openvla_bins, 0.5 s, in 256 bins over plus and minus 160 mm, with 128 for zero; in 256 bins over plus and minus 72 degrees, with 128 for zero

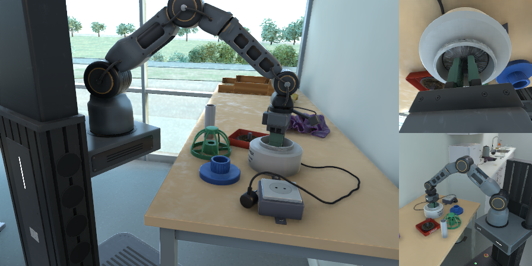R 236 32 859, -4 94 33, -43 28 -86, 13. Base. Camera 382, 4 -94 -33

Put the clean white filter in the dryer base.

128 128 128 128 128 128 73 128 128 128
